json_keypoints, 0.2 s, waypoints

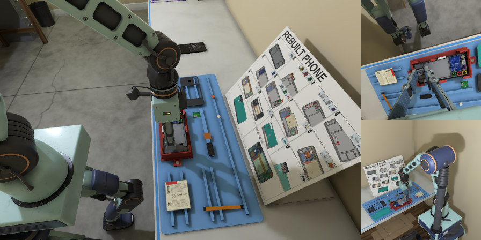R 361 88 58, 0 -10 -100, 0 100 -10, 23. Camera 369 -263 578, 4 63 -78, 99 -11 -3
{"arm": {"points": [361.0, 99.9, 177.0, 361.2, 66.6, 59.7, 361.2, 109.6, 55.4]}}

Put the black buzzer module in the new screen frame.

{"arm": {"points": [355.3, 95.4, 170.9, 354.7, 62.2, 53.7, 354.7, 102.9, 49.4]}}
